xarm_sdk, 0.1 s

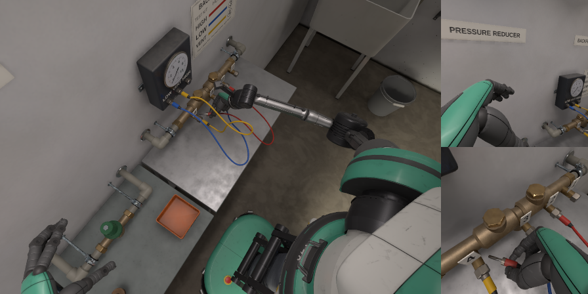R 542 -336 130, 26 52 -81, 53 -78 -33, 2, tips 15 35 124, 16 59 125, 7 44 64, -10 42 57, -22 41 52. L 458 224 488, 21 -73 -65, -91 9 -40, 96, tips 15 12 123, 21 -106 124, 4 -106 125, -13 -107 122, -28 -104 102. Base. Camera 273 119 990, 17 -37 -91, -83 -55 7
right.set_servo_cartesian([542.4, -335.7, 129.8, -157.9, -28.9, 23.2])
right.set_gripper_position(13)
right.move_thumb(15.4, 34.9, 124.3)
right.move_index(16.0, 58.7, 125.4)
right.move_middle(6.7, 44.1, 63.7)
right.move_ring(-9.8, 41.7, 56.6)
right.move_little(-21.8, 41.2, 51.7)
left.set_servo_cartesian([458.0, 223.6, 488.1, -148.2, -40.2, -117.6])
left.set_gripper_position(850)
left.move_thumb(15.0, 12.0, 123.1)
left.move_index(21.1, -105.6, 124.2)
left.move_middle(4.0, -106.2, 125.3)
left.move_ring(-12.6, -106.9, 121.5)
left.move_little(-28.1, -104.4, 102.2)
base.move(0.0, 0.0, 0.0)

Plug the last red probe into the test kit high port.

right.set_servo_cartesian([539.0, -336.8, 136.8, -157.3, -29.4, 21.4])
right.set_gripper_position(0)
right.move_thumb(16.4, 49.4, 119.3)
right.move_index(18.0, 44.2, 119.9)
right.move_middle(6.7, 45.1, 62.8)
right.move_ring(-9.8, 42.5, 55.9)
right.move_little(-21.5, 41.2, 51.5)
left.set_servo_cartesian([458.0, 223.5, 488.1, -148.2, -40.2, -117.6])
base.move(0.2, 0.0, 0.0)
